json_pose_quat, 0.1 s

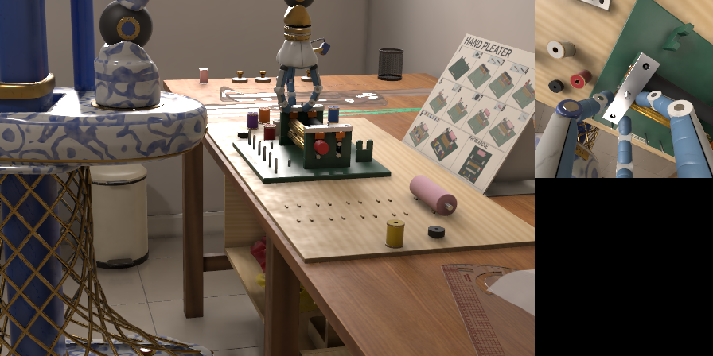R 427 67 918, 0 6 -100, 22 -97 -6, 34, tips 0 -23 149, 20 14 147, -22 15 147. Base. Camera 325 -1908 1338, 2 96 -29, 100 -2 2
{"arm": {"position": [0.427, 0.067, 0.918], "rotation": [0.032, -0.993, -0.113, -0.002], "gripper": 0.034, "thumb": [0.000, -0.023, 0.149], "index": [0.020, 0.014, 0.147], "middle": [-0.022, 0.015, 0.147]}, "base": [0.000, 0.000, 0.000]}

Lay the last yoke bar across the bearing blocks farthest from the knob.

{"arm": {"position": [0.427, 0.067, 0.919], "gripper": 0.038, "thumb": [0.000, -0.025, 0.149], "index": [0.023, 0.015, 0.147], "middle": [-0.025, 0.016, 0.147]}}
